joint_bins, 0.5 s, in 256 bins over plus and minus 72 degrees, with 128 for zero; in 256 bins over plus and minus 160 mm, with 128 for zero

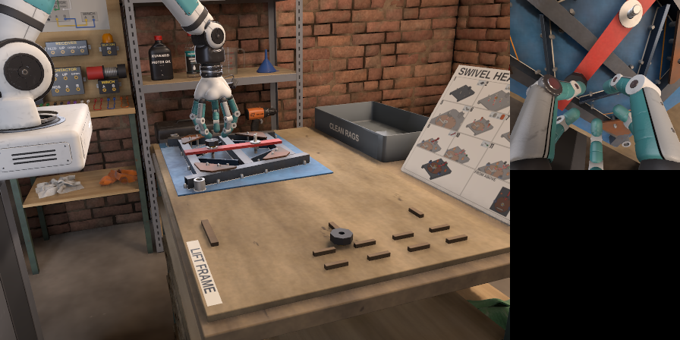R joints -26 22 116 -1 42 132, 484 206 107, 0 -1 -100, -26 -97 1, 53, tips 0 -35 146, 32 -13 146, 23 26 146, -18 29 146, -33 -7 146. Torso joints 694. Base. Camera 256 -935 394, 27 91 -33, 95 -30 -4

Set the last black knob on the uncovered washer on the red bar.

151 124 134 122 126 46 85 128 128 128 128 128 128 127 128 128 128 128 128 128 127 128 128 128 128 128
